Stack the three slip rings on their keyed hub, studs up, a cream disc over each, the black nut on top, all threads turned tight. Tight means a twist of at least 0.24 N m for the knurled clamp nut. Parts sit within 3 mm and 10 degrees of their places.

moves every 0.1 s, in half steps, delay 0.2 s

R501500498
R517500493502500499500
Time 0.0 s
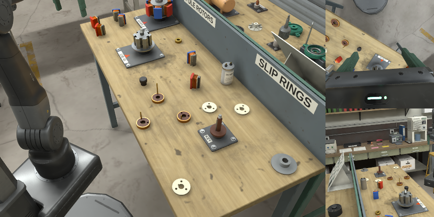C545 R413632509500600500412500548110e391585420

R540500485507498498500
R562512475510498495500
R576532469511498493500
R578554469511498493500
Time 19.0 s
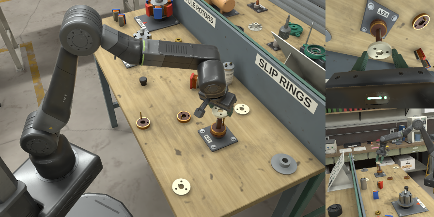C545 R546691436525590535419500559060e446600422

R498524499
R498522499
R498524499
R498524501
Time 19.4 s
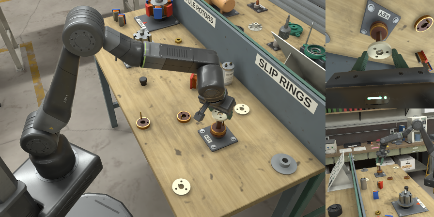C545 R547696436526590534419501559060e448601423

R496524499
R498528499
R498532499
R498536501
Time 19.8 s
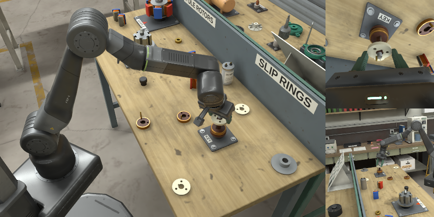C545 R547701436526590534419501559060e450602423

R498534499
R498524499
R498516499
hold
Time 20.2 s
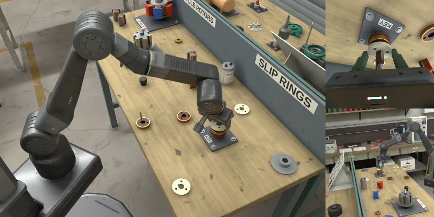C545 R547709436526590534419501559060e453605423

hold
R498502501500498500523
hold
R498502501500500500500
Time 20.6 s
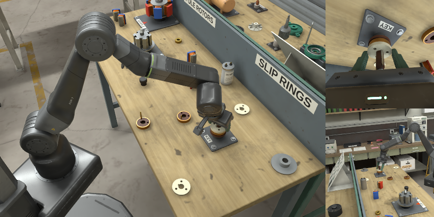C545 R547711436526590534419501559060e454605423

hold
hold
R496496499
R496492499
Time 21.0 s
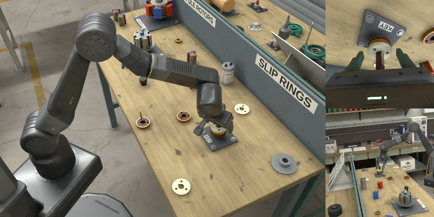C545 R547712436526590534419501559083e455606423

R498470499
R498442499500502500500
R498418499500512500500
R494412500500522500500
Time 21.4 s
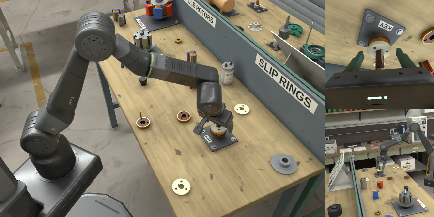C545 R547709436526590534419501559083e453605423

R478438504499530502500
R460468509498534501500
R439488515498536501500
R419496519499538502500
